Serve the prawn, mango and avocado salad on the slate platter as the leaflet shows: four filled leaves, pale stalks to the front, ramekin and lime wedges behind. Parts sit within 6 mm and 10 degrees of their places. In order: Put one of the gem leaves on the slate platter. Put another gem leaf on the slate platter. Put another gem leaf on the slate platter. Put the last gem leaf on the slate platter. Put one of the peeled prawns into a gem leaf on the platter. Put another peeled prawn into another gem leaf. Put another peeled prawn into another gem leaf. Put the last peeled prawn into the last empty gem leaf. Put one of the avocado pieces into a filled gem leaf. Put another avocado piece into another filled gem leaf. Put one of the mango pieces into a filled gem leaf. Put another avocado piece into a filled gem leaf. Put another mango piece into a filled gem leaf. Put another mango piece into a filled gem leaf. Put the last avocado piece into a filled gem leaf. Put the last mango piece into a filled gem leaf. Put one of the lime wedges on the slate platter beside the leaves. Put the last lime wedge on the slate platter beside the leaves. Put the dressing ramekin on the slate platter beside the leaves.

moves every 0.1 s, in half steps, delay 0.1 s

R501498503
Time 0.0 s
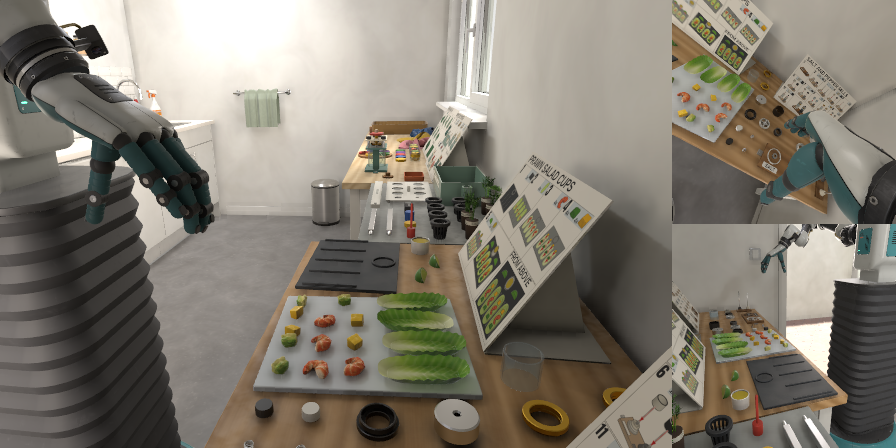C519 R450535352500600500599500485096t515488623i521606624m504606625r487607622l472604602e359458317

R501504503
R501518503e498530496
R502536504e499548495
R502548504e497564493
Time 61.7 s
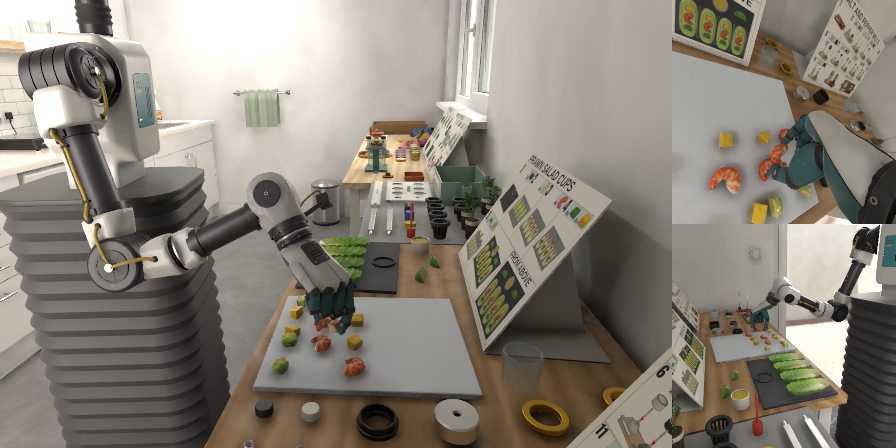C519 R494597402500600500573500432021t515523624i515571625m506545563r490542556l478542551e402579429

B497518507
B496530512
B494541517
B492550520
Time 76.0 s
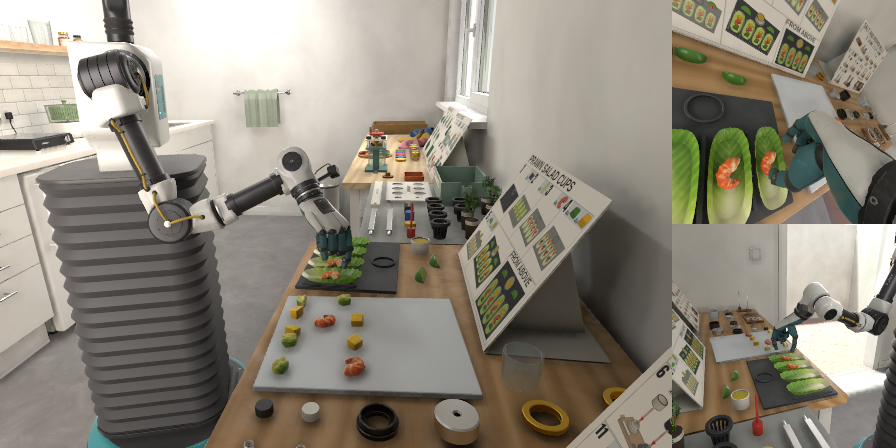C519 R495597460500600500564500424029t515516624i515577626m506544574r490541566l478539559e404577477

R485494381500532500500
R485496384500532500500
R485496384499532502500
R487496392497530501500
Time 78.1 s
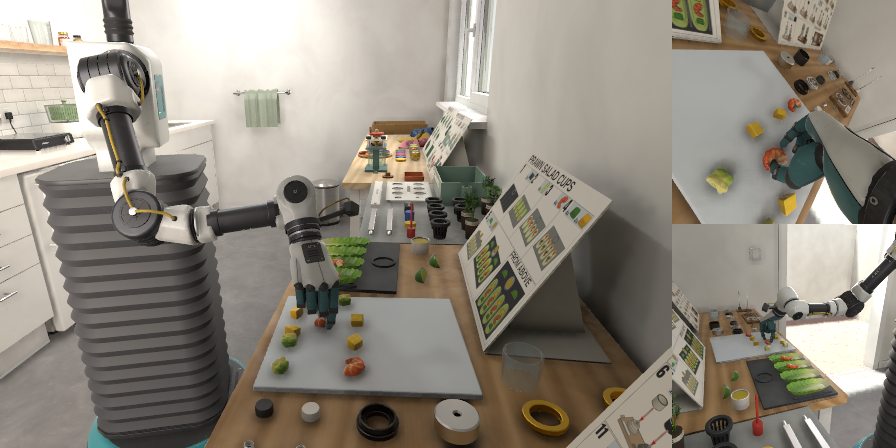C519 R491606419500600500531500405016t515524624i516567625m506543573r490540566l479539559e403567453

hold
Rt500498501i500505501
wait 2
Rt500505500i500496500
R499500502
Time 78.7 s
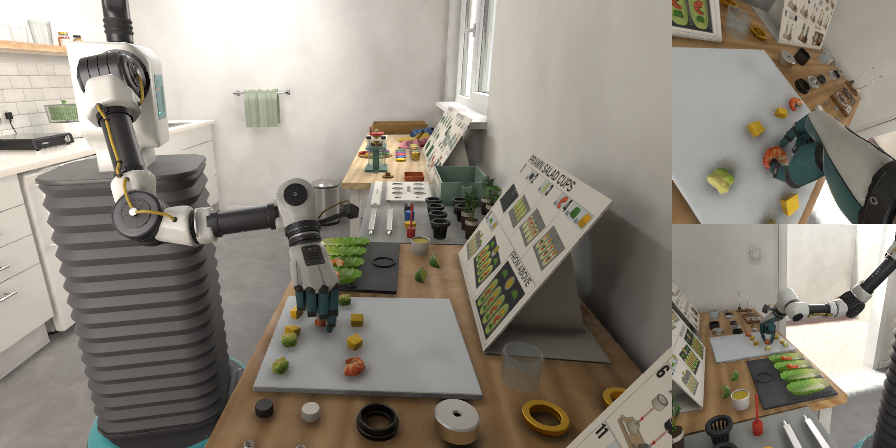C519 R491606419500600500531499405017t515525624i516569626m506543574r490540566l478539560e403567453

Rt500506500i500494500
Rt500505500i500494500
Ri500494500
Rt500504500i501493500
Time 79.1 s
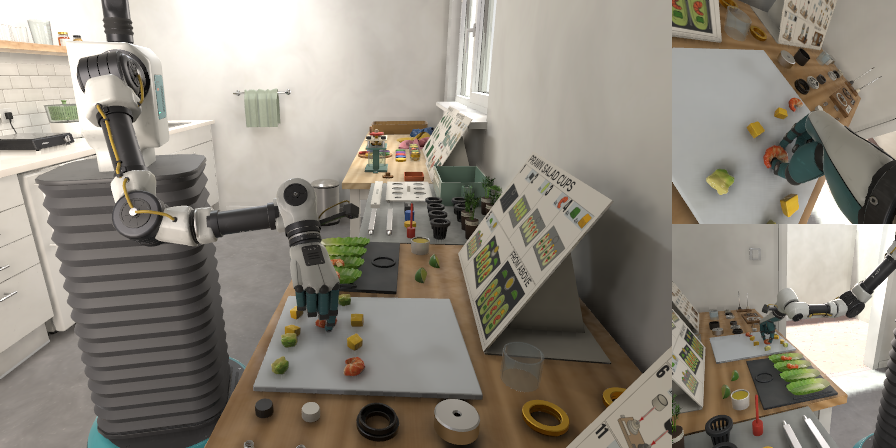C519 R491606418500600499531499405009t515531625i515565626m506543574r490540566l478539560e403567453

Rt500502499i500494498
Rt500507498i501491497m500500498r500500498l501500498
Rt501511496i502487495m500500497r500500497l501500497
Rt501512496
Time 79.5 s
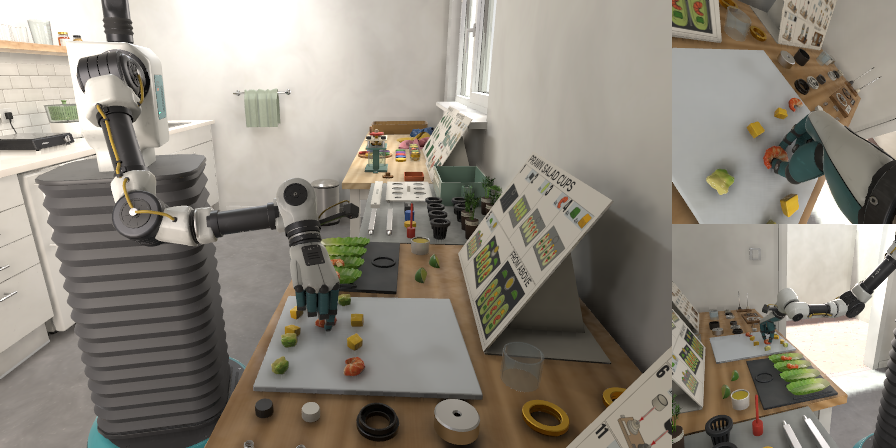C519 R491606418500600499531499405007t515531624i515562626m506544574r490540565l479539559e403567453

Ri502489497m500500497r500500497l501500497
Rm500500497r500500497
Rm500500497l501500497
Rm500500497r500500497
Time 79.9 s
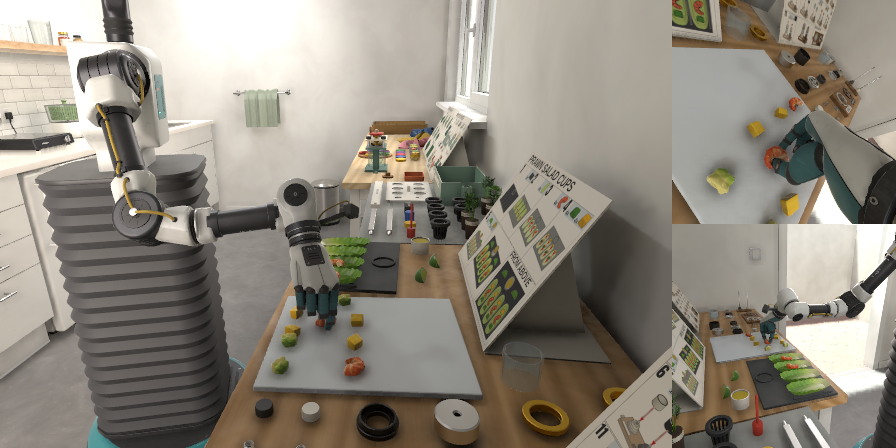C519 R491606419500600499531499405006t515532624i516561625m507544570r490540562l479539556e403567453

hold
Rm500500497r500501497l500500498
R499492502
R499484502m500500497r500501498l500501498
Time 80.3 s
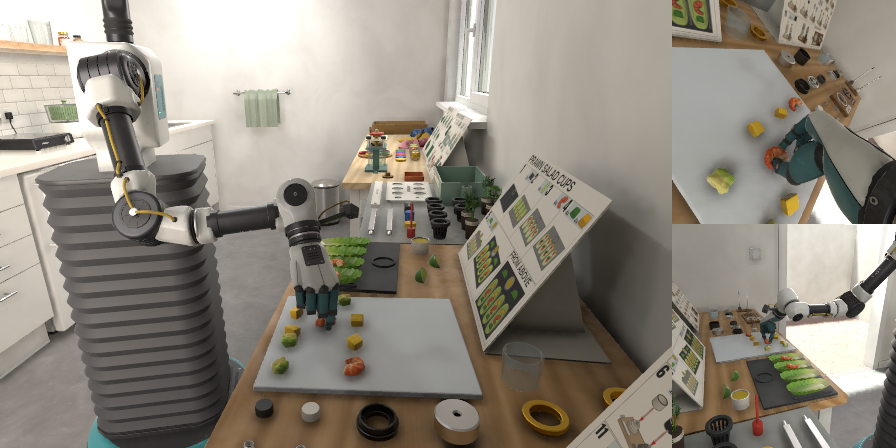C519 R491606419500600500531500405006t515532624i516562626m507544566r491541558l479539553e403567453

R499472502
R499464509500498500500t502511497m500501498r499501498l500501499
R504460537500482500500
R508460572500462500500
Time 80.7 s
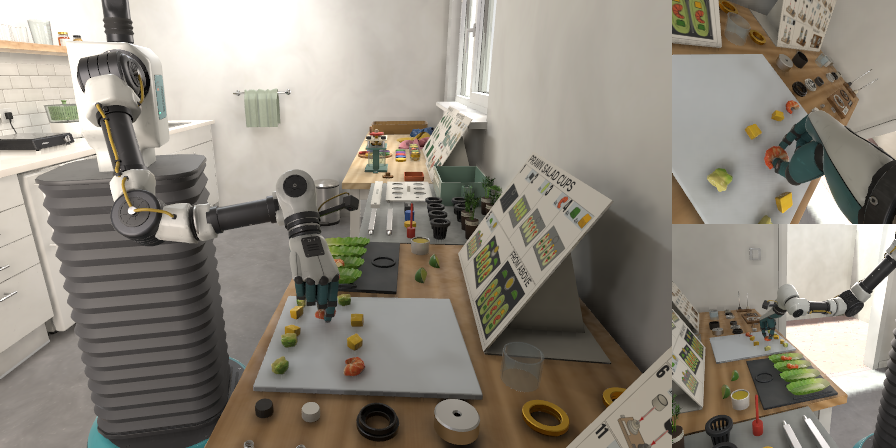C519 R492600421500600500535500406006t515532624i516562626m507545564r490542556l479540551e403566452

R513472608500442500500m500500499r500502499l500501500
R516486626502432501500
R517496636502426501500
R518498637500424500500
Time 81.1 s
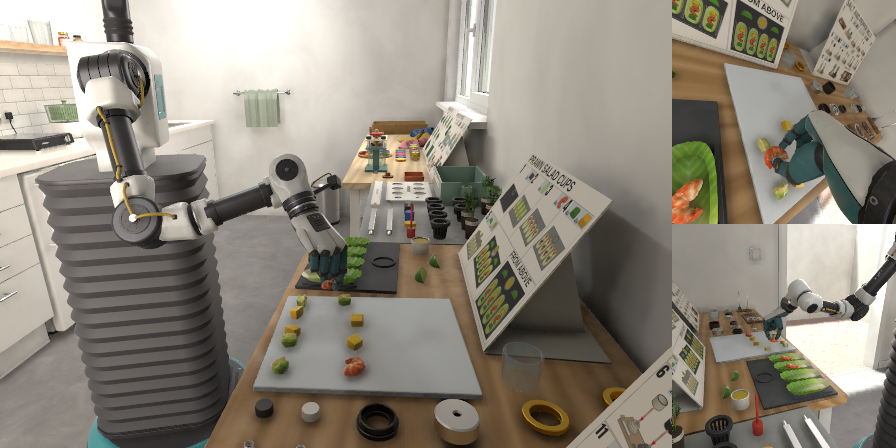C519 R495597445499600500572500431006t515532624i516562626m507545563r490543556l478541551e400572460

R518498637501424498500
R518496637501424498500
R518496637501424498500
R518498637502424501500
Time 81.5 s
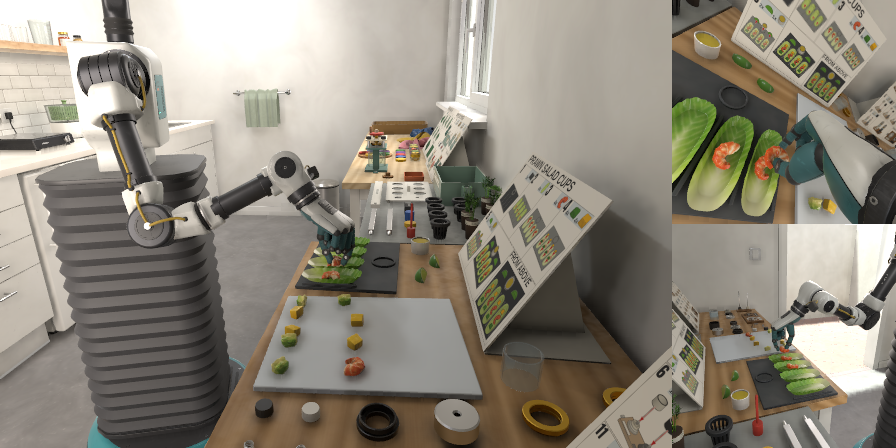C519 R499597472500600499597500477006t515532624i516562626m507545563r490543556l478541551e400577476

R518498634502426501500
R518498637500424500500
R517498636501426498500
R516498633503426499500
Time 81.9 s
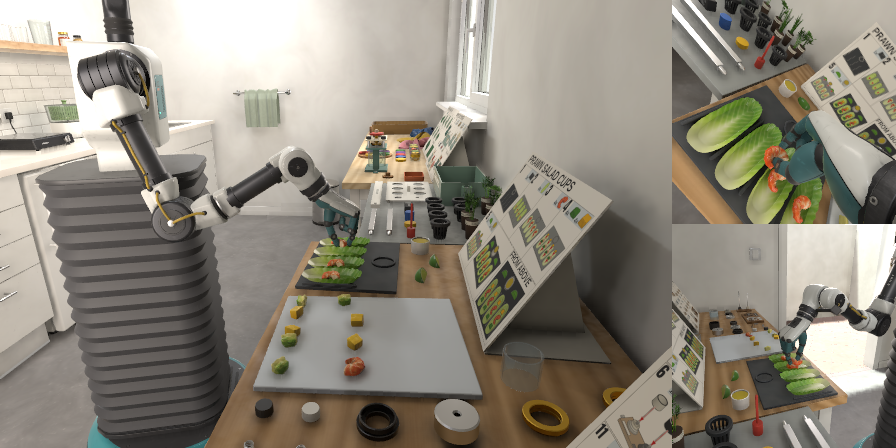C519 R502597500500600499596500529006t515533624i516561626m507545563r490543556l478541551e406578493

R513508610502438501500t502510498l500501500
R510518581500456500500
R504526544500476500500
R500524516
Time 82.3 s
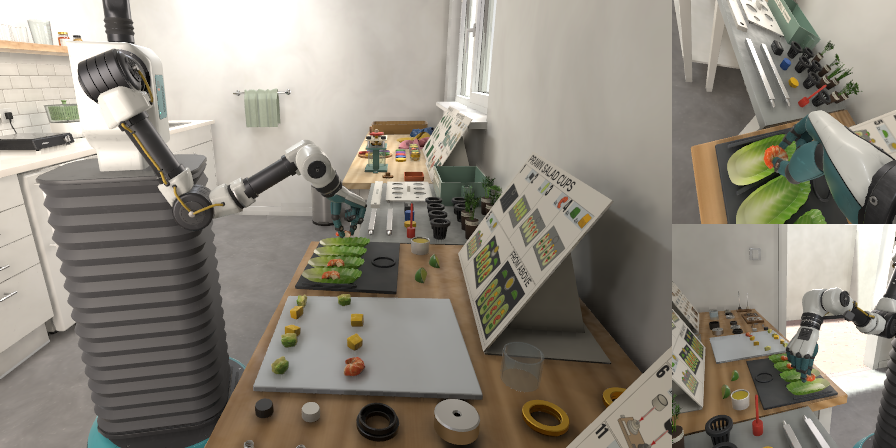C519 R505600517500600500581500559006t516533624i516562626m507545563r490543556l478542551e412575503

R496524502
R497520501
R497514501
R499506502501500498500
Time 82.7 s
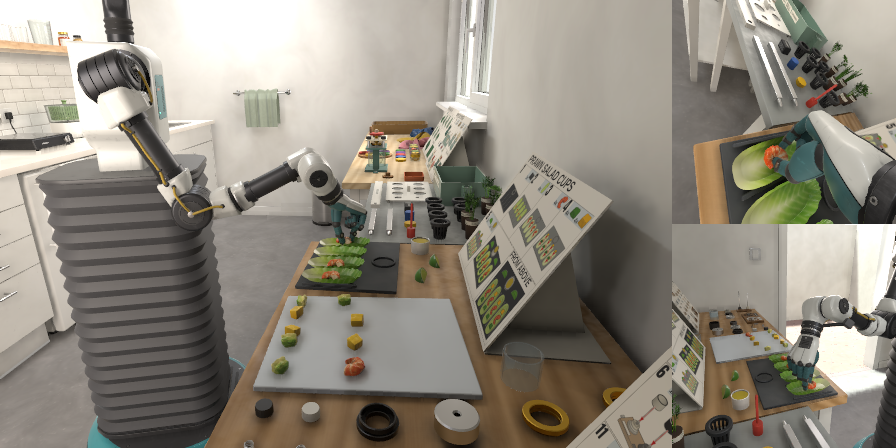C519 R505605517500600500580500559006t516533624i516562626m507545563r490543556l478542551e410576503

hold
hold
R497498501
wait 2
R498496496500508500500
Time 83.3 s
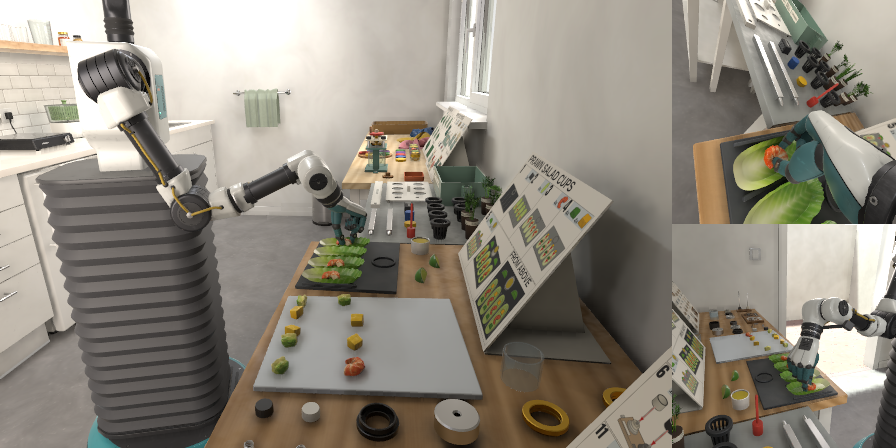C519 R505606517500600500580500560006t516533624i516562626m507545563r490543556l478542551e410576503

R499496495500516500500
R498496496
hold
hold
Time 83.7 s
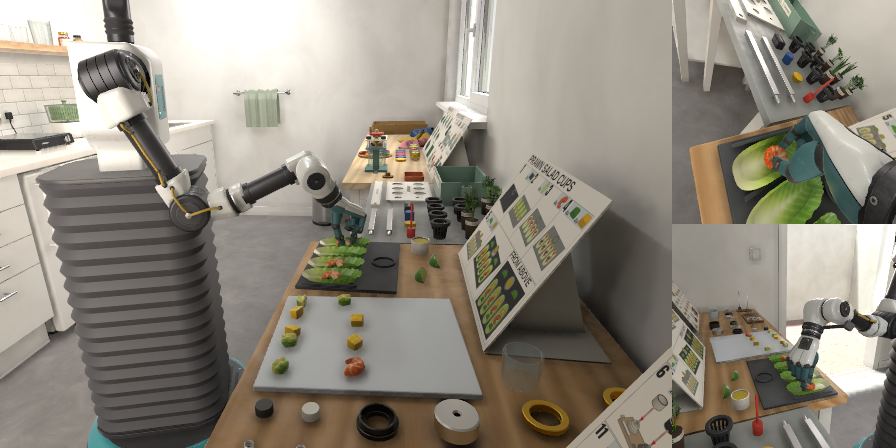C519 R505606516500600501584500554006t516533624i516562626m507545563r490543556l478542551e409576503

hold
Rt501505498i501494498
Rt500501500i500499500
Rt500498500i500502500
Rt500496500i500504500
Rt500494500i500506500m500500502r500499502l500499501
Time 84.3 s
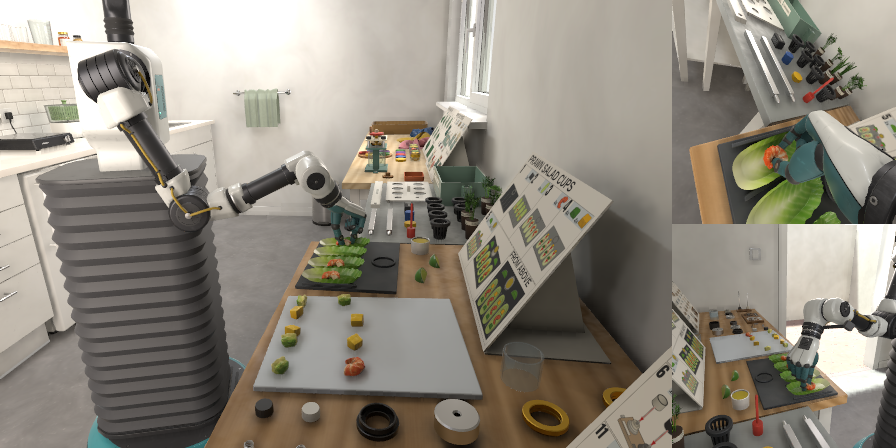C519 R505606516500600500584500554008t516531624i516563626m507545563r490543556l478542551e409576503

Rt499494500i499505500m500497504r500496504l501498505
Rt499497500i499502500m500498508r500499505l500499503
Rm500499507r500499503l501498505
Rm500500503r500501504l501499504
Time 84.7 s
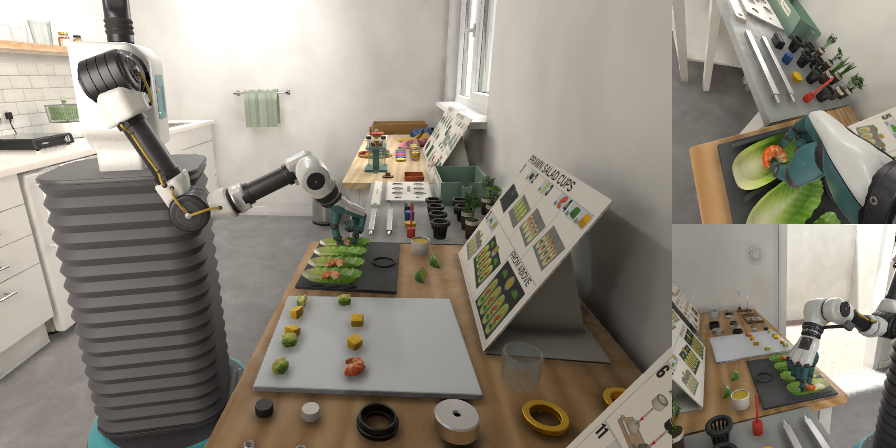C519 R505606516500600500584500554015t515525624i515568626m507542569r490541560l478540555e409576503

R499494502m500500502
R499492502m499500502r500501503l500500502
R497486501r500500502l500500502
R496480502m500501502
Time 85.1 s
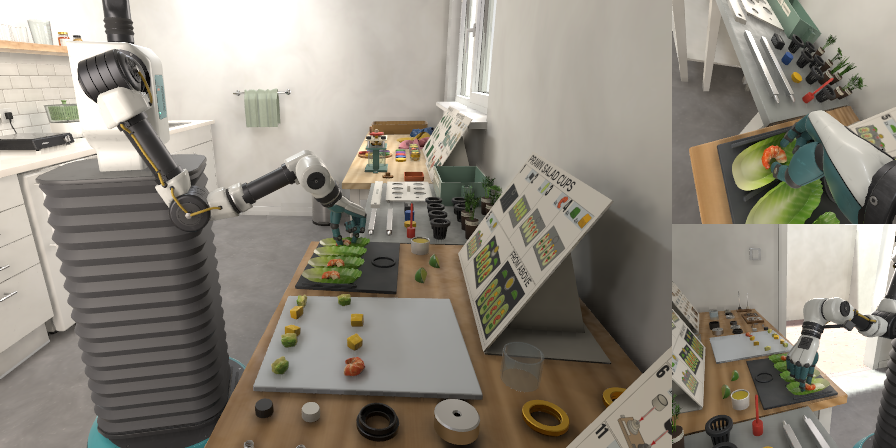C519 R505605516500600500584500554015t515525624i515568626m506542572r490542564l479539559e409576503

R496470502r500499501
R498466485499506502500m500501502r500499501
R498462452500516500500
R498470417500526500500
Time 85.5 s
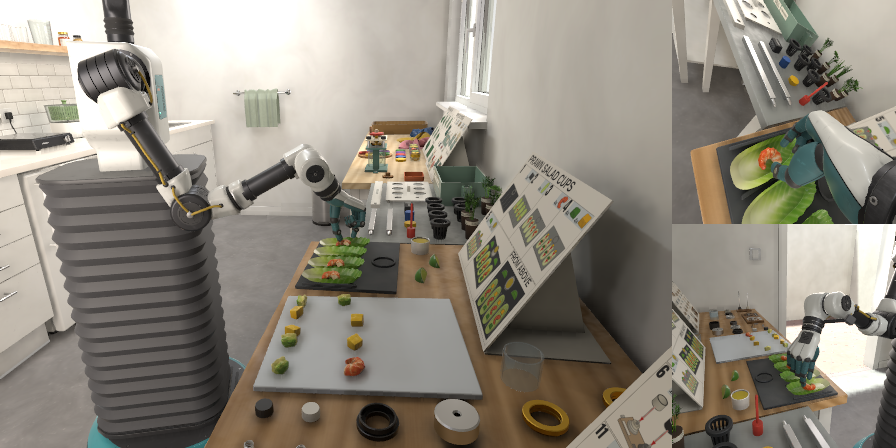C519 R504600514500600500586500551015t515525624i515568626m506543574r490541565l479539560e410576501

R497484391500534500500
R496494379500538500500
R497496377500538500500
R496496379498538499500
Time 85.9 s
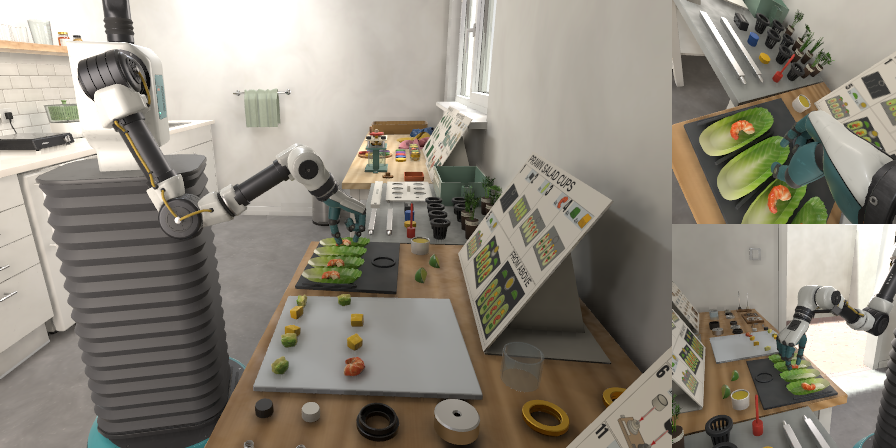C519 R504597492500600501595500530015t515525624i515568626m506543574r490540566l479539560e407576481

R497496377498538499500
R496498379500538500500
R497498377500540500500
R497496377500540500500
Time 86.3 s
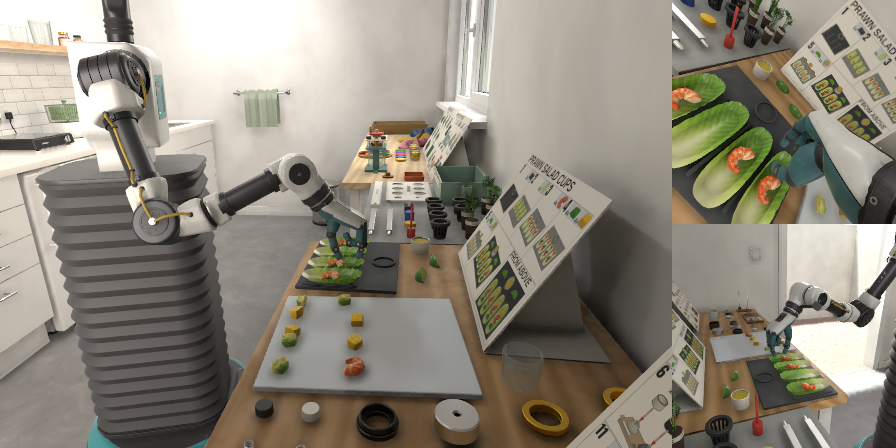C519 R504597466500600501600500503015t515525624i515568626m506543574r490540566l479539560e403571461

R497496380497538501500
R497496380497538501500
R496498379498538499500
R497496377500538500500
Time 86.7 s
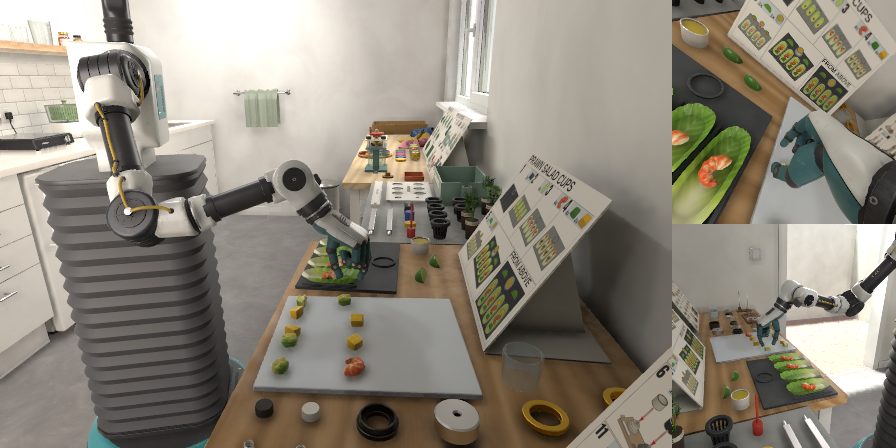C519 R504597441500600500597501476015t515525624i515568626m506543574r490540566l479539560e401563446

R497496377500538500500
R498494378498540499500
R497496380498538499500
R497496380498538499500
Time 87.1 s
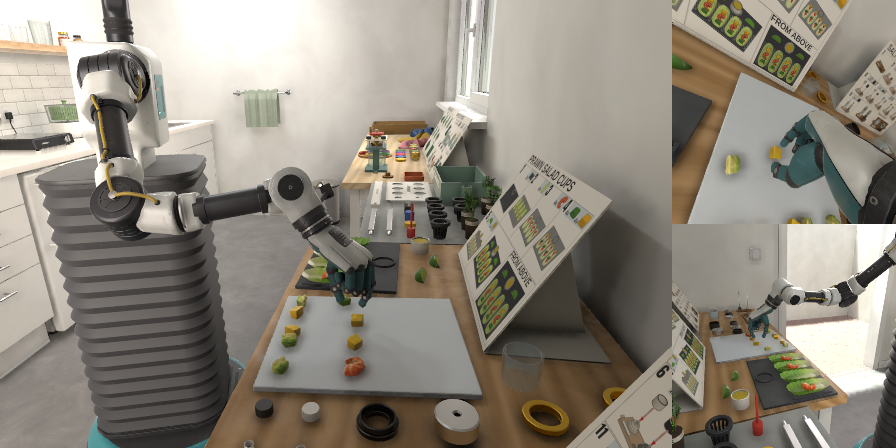C519 R504597416500600501587500451015t515525624i515568626m506543574r490540566l479539560e402555439

R497496377498540499500
R497496389498536499500
R496494405497530501500
R497496435497520501500
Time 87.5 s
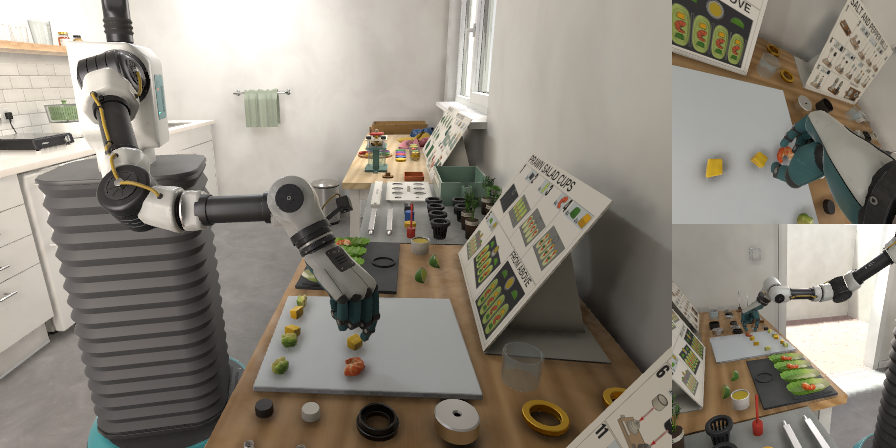C519 R503597392500600501571500430015t515525624i515568626m506543574r490540566l479539560e410550438

R498496473
R498496496
hold
R498496503
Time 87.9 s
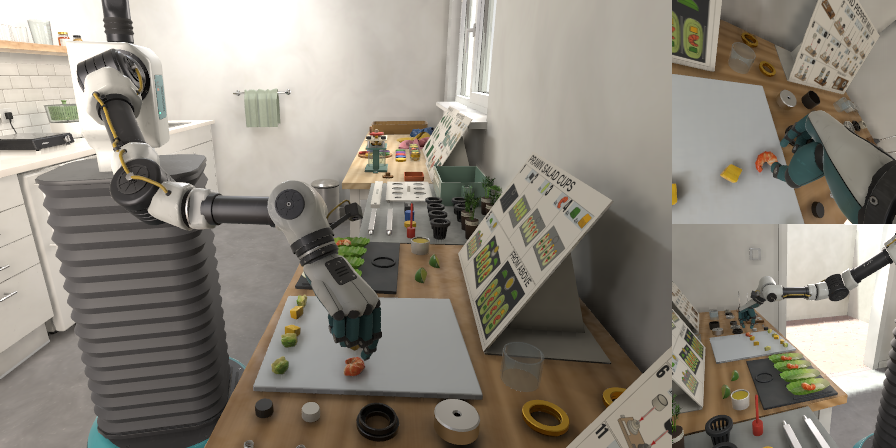C519 R503597385500600500567500426015t515525624i515568626m506543574r490540566l479539560e413549439

R498500503500500500500t500499500i500501500
R498510503
R498524503
R498532503
